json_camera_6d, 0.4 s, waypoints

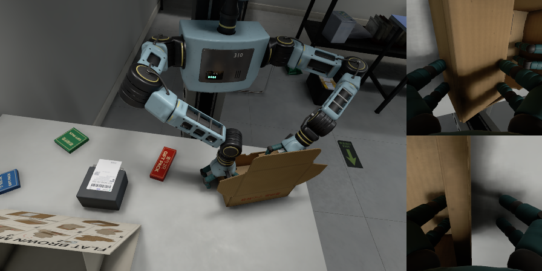R 53 168 872, -14 66 74, -96 9 -26, 63, tips 19 -39 124, 19 40 123, -19 40 124, -19 -40 124. L 263 109 881, -56 67 48, -79 -26 -55, 67, tips 18 40 123, 19 -43 123, -19 -43 123, -19 42 124. Base. Camera 770, 11 -65 -75
{"right": {"position": [0.053, 0.168, 0.872], "rotation": [0.241, 0.747, -0.619, -0.961, 0.093, -0.262], "gripper": 0.063, "thumb": [0.019, -0.039, 0.124], "index": [0.019, 0.040, 0.123], "middle": [-0.019, 0.040, 0.124], "ring": [-0.019, -0.040, 0.124]}, "left": {"position": [0.263, 0.109, 0.881], "rotation": [0.245, 0.691, -0.681, -0.791, -0.263, -0.552], "gripper": 0.067, "thumb": [0.018, 0.040, 0.123], "index": [0.019, -0.043, 0.123], "middle": [-0.019, -0.043, 0.123], "ring": [-0.019, 0.042, 0.124]}, "base": [0.000, 0.000, 0.000]}

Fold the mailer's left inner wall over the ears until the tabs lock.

{"right": {"position": [0.052, 0.173, 0.877], "rotation": [0.240, 0.750, -0.616, -0.957, 0.078, -0.278], "gripper": 0.067, "thumb": [0.019, -0.043, 0.124], "index": [0.019, 0.040, 0.124], "middle": [-0.019, 0.040, 0.124], "ring": [-0.019, -0.040, 0.124]}, "left": {"position": [0.257, 0.113, 0.882], "rotation": [0.245, 0.690, -0.681, -0.792, -0.263, -0.552], "gripper": 0.053, "thumb": [0.018, 0.041, 0.123], "index": [0.019, -0.038, 0.123], "middle": [-0.019, -0.038, 0.124], "ring": [-0.019, 0.041, 0.124]}, "base": [0.000, 0.000, 0.000]}
